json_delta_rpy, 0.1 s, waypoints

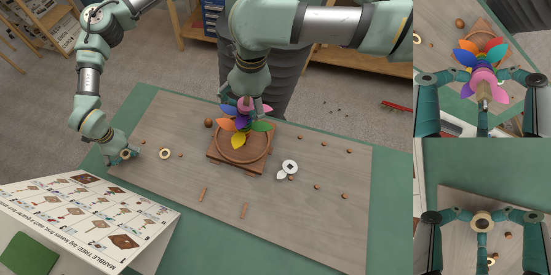R 600 -352 22, 0 0 -100, -97 25 0, 36, tips 0 -26 132, 22 13 131, -23 13 131. L 409 29 237, -3 0 -100, -96 29 2, 50, tips 0 36 137, 27 -15 133, -28 -15 133. Base. Camera 734 94 684, -40 -25 -88, -37 92 -10

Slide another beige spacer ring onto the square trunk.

{"right": {"position": {"x": -3.5, "y": 7.2, "z": 23.3}, "rotation": {"roll": 0.4, "pitch": 0.4, "yaw": 0.0}, "grip": 0.15, "thumb": {"thumb_x": 0.0, "thumb_y": 6.5, "thumb_z": -2.5}, "index": {"index_x": -9.2, "index_y": -5.1, "index_z": -4.0}, "middle": {"middle_x": 9.2, "middle_y": -5.2, "middle_z": -4.1}}, "left": {"position": {"x": 7.7, "y": 6.9, "z": 15.9}, "rotation": {"roll": 0.0, "pitch": -0.1, "yaw": 0.1}, "grip": 0.37, "thumb": {"thumb_x": 0.0, "thumb_y": 1.1, "thumb_z": 1.8}, "index": {"index_x": 1.7, "index_y": -0.5, "index_z": 0.6}, "middle": {"middle_x": -1.7, "middle_y": -0.5, "middle_z": 1.0}}, "base": {"forward": 0.1, "left": -0.8, "turn_left": 0.0}}
